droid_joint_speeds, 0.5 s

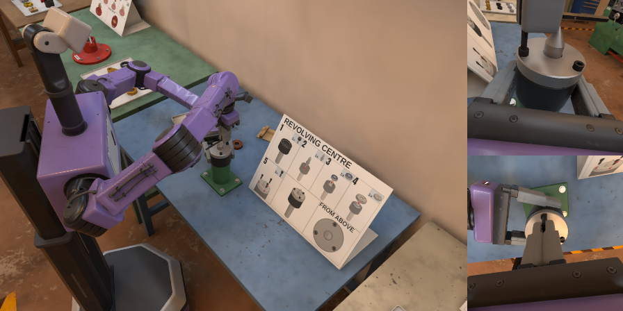R joints 127 5 63 81 104 93 9, 481 38 1002, 0 0 -100, 44 -90 0, 5. L joints 62 57 102 109 141 45 -98, 462 30 926, 0 -98 -19, -100 0 1, 74. Torso joints 682. Base. Camera 281 -899 1883, 17 68 -71, 97 -25 -1

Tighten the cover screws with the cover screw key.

[-0.02, 0.01, 0.02, -0.01, -0.02, 0.02, -0.35, 1.00, 0.00, 0.00, 0.00, 0.00, 0.00, 0.00, 0.00, 0.33, 0.000, 0.000, 0.000, 0.000]
